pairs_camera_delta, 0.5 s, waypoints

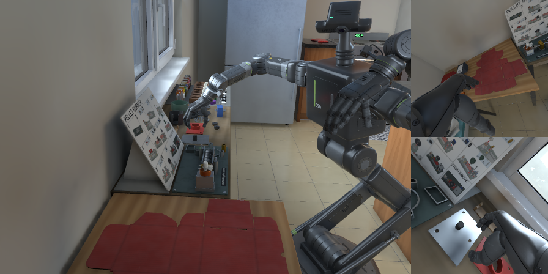R -41 -55 1726, -1 93 36, -97 7 -22, 57, tips 15 11 124, 23 83 125, 6 82 125, -10 40 66, -21 39 60. L 358 -29 917, -2 93 36, 96 -8 27, 96, tips 15 12 123, 21 -106 124, 4 -106 125, -13 -107 122, -28 -104 102. Base. Camera 630, 2 -93 -36

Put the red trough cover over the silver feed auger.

R: position x=-8 y=-25 z=+102 rotation rx=+0.0 ry=+1.8 rz=+0.9 grip=-1 thumb thumb_x=+0 thumb_y=+0 thumb_z=+0 index index_x=+0 index_y=+1 index_z=+0 middle middle_x=+0 middle_y=-1 middle_z=-1 ring ring_x=+0 ring_y=+0 ring_z=+0 little little_x=+0 little_y=-1 little_z=+0 | base forward=+0 left=+0 turn_left=+0.0
